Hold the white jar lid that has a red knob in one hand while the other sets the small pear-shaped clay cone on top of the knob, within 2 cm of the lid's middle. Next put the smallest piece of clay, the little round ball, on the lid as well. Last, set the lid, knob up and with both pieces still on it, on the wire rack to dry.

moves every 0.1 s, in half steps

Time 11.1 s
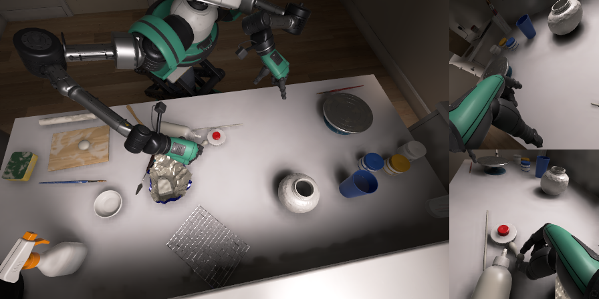C564 R477668336517587547591503459004t515533624i515561625m506544573r490540564l479539558e383601370 L543647381499600500419499559072t515512623i516394624m506456574r490460566l479461560e573633456

R557470507e530474471
R583482509e552460451
R599494511e567458438
R603500511e577462437
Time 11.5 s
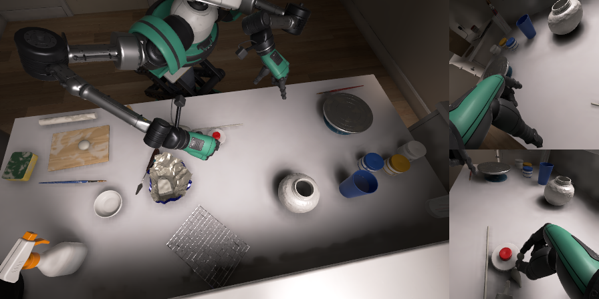C564 R493664337516587547592504460004t515533624i516561625m506544573r490540564l479539558e393594360 L543647381499600500419499559072t515512623i516394624m506456574r490460566l479461560e573633456

R599504511e583464442
R591512510500502498500e582470451
R573518508e573478463
R539526505e548488478
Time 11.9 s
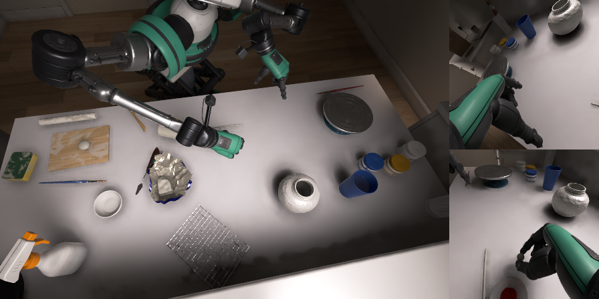C564 R512666339516587547592504460004t515533624i516561625m506544573r490540564l479539558e410588349 L543647381499600500419499559072t515512623i516394624m506456574r490460566l479461560e573633456

R510528501e523496490
R498522498e509500493
R498518500e508502495
Re504502498
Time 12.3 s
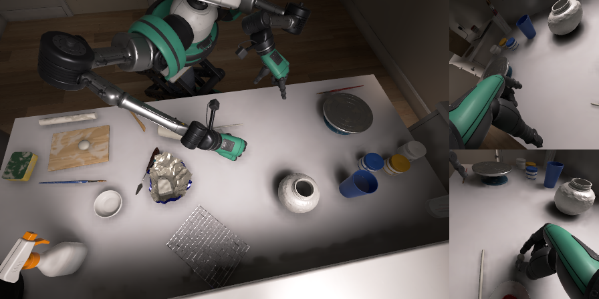C564 R514671339517587547591504460004t515533624i516561625m506544573r490540564l479539558e414587348 L543647381499600500419499559072t515512623i516394624m506456574r490460566l479461560e573633457

R500504500t500501500i500499500
Rt501500500i500500501
Rt500498500i500502500m500500501r500500501l500500501
Rt500497500i500503500m500500502r500500502
hold
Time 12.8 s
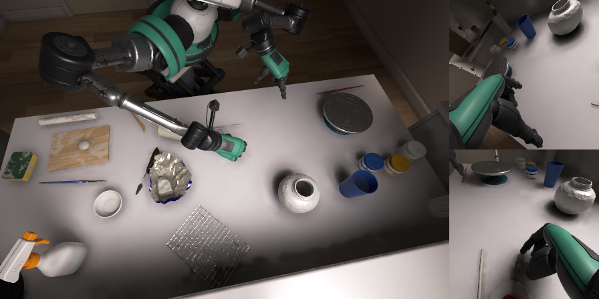C564 R514672339518587546591503459006t515532624i516562625m506544574r490540565l479539559e414588347 L543647381499600500419499559072t515512623i516394624m506456574r490460566l479461560e573633456

hold
hold
R498460496e502470522 L496500496498504502500t500499500i500501500
R493428495t500497500i499503500e502448542 L491502489497510506500t500494502i500506502e505494508
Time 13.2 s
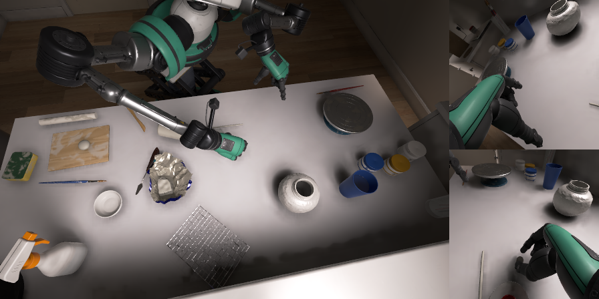C564 R513667338518587546591503459009t515530624i516564625m506544575r490540566l479539559e414585349 L543647380498600499420499561070t515511623i516396624m506456574r490460566l479461560e573633457

R486444501502502498500t500491500i499508500e489464537 L488502483495518510500t500489501i500511501e507486513
R475484508506506495500t500486500i499513500e472496523 L484504475493524515500t500485501i500515501e509490515
R455506512509510493500t500483500i500517500e450514523 L479504470491528517500i500512500e505504512
R441508517513514491500t500482500i500518500e435520534 L479504468492528519500t500490500i500511500
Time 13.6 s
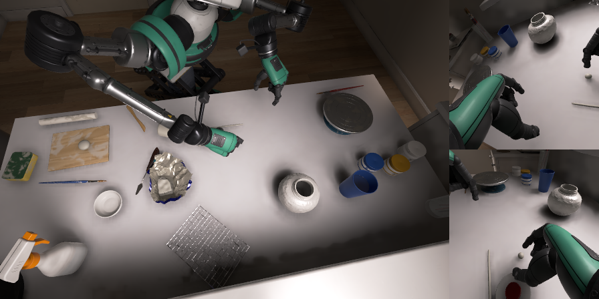C564 R506663340524584549589502454032t515515624i515579626m506544575r490540566l479539559e408582356 L539648375487599496433494574047t515496625i516411625m506456574r490460566l479461560e575632459

R438506524513514491500t500482500i500518500e431520542 L479504468492530519500t500488500i500512500
R440508523513514491500t500486500i500513500e440518543 L477508468492530519500t500487500i500512500
R455506516509510493500e457512536 L479506468492528519500t500489500i500512500
R471504511508506495500 L479506468492528519500t500491500i500511500
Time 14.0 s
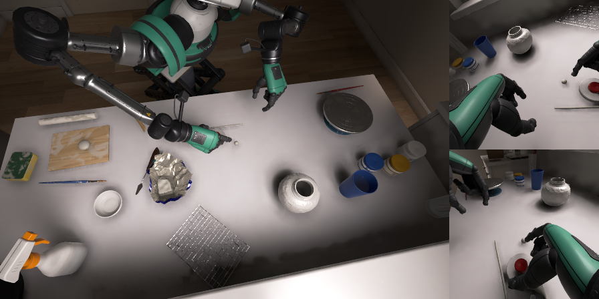C564 R496664345534577553584499446056t515498624i515595626m506544575r490540566l479539559e395586365 L533649368472596496452490587026t515483625i516426626m506456574r490460566l479461560e574637459

R484502505 L479508466490530519500t500491500i500505500
L479508466490530519500t500499500
R500500502 L479508468492530519500t500493498i500510498m500500499r500500499l500500499
L477508468492528519500t500498500i499503500m500500501r500499500l500500499
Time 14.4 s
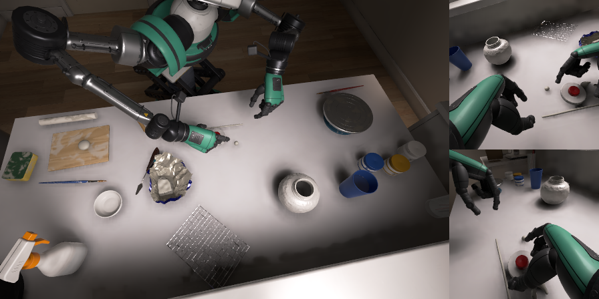C564 R495664345535577554584500446057t515498624i515595626m506544575r490540566l479539559e394586367 L528651360458591498474490596016t515476624i516434625m506457574r490460565l479461559e572643456

R500500500 L477506466492528519500t500493499i500506499m501500500
L479508466491528517500t501484496i502513496m500500498r500499498l500500498
L479508468491528517500t500499500i500501500m499500500r500500501l500500501
L481506472491524517500t499504501i499494501m499500501
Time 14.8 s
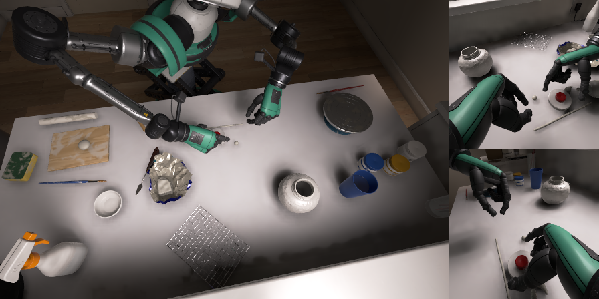C564 R495664345535577554584500446057t515498624i515595626m506544575r490540566l479539559e394586366 L523652353447584503496494600004t516467623i516441624m506457573r490459565l478461559e567648451

L486504479495518512500t499509502
L491502487497512506500
hold
L498500500
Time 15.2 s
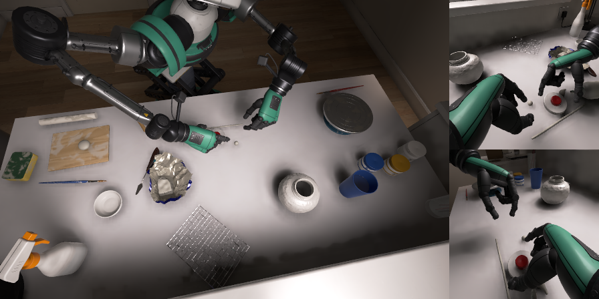C564 R495664345535577554584500446057t515498624i515595626m506544575r490540566l479539559e394586366 L521653351443582505504496600014t515474624i515433625m506456575r490460566l478461560e564649448

hold
hold
L500500500
R500504500
R502508500
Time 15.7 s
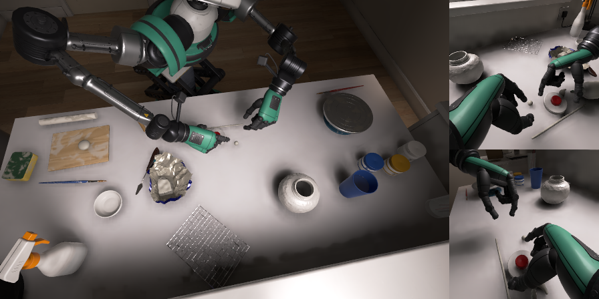C564 R495665345535577554584500446057t515498624i515595626m506544575r490540566l479539559e394587366 L521653351443582505504496600015t515474624i515433625m506456575r490460566l478461560e564649448

R502510500
R502510500
R500510500
R500510500
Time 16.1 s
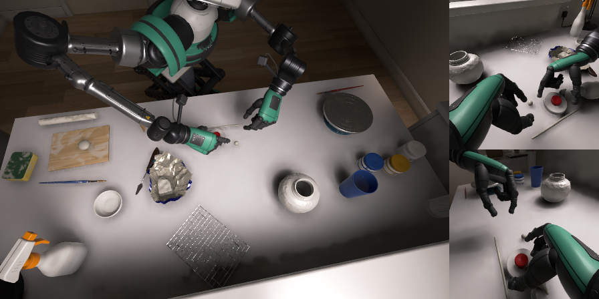C564 R495667345535577554584500446057t515498624i515595626m506544575r490540566l479539559e394588364 L521653351443582505504496600015t515474624i515433625m506456575r490460566l478461560e564649448

R500510500
R500510500
R498510500
R498512500
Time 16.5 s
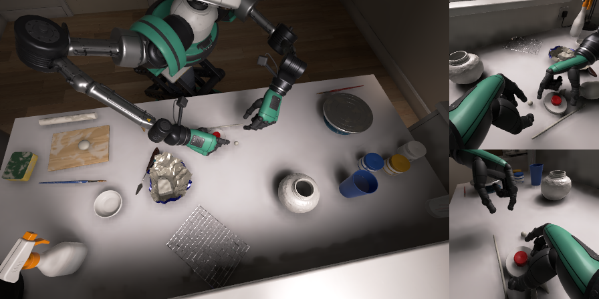C564 R495670345535577554584500446057t515498624i515595626m506544575r490540566l479539559e394589363 L521653351443582505504496600015t515474624i515433625m506456575r490460566l478461560e564649448

R500510500
R500510500
R500510500
R500510500
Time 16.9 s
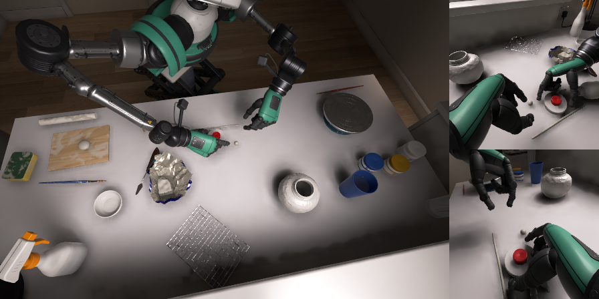C564 R495672345535577554584500446057t515498624i515595626m506544575r490540566l479539559e394590362 L521653351443582505504496600015t515474624i515433625m506456575r490460566l478461560e564649448

R500510500
R500510502
R500498500t500501500
hold
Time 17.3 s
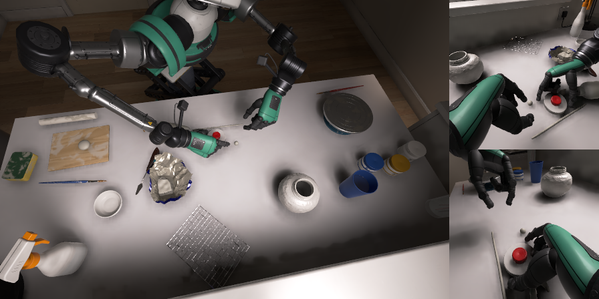C564 R495673345535577554584500446057t516498624i515595626m506544575r490540566l479539559e394591361 L521653351443582505504497600015t515474624i515433625m506456575r490460566l478461560e564649448

R500498502
hold
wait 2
Rt500502500i500499500
R498498500t500507500i500494500
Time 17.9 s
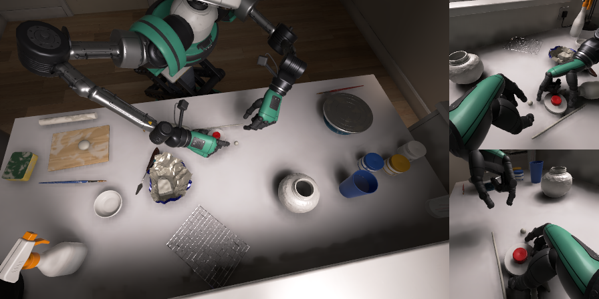C564 R495673345535577554584500446054t515500624i515595626m506544575r490540566l479539559e394591361 L521653351443582505504496600015t515474624i515433625m506456575r490460566l478461560e564649448

Rt500512500i500489500
R498498500i500489500
Rt500503500i500498500m500500499
Rt500505500i501495500m500500497r500501498l500500498
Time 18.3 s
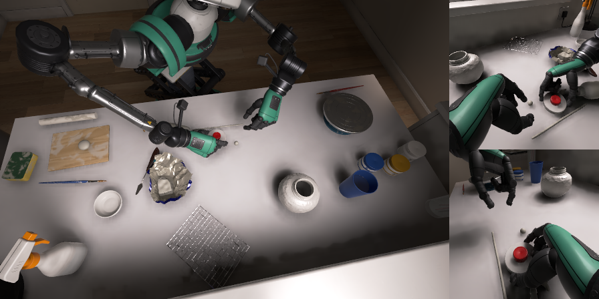C564 R495673345535577554584500446044t515507624i515587626m506544574r490540566l479539559e394591361 L521653351443582505504496600015t515474624i515433625m506456575r490460566l478461560e564649448

Rt500507500i501494500r500500497
Rt500509500i500491500m500500497l501500497
R500496500t500510500m500500497r500500497
R500484500m500500497r500500497l501501498
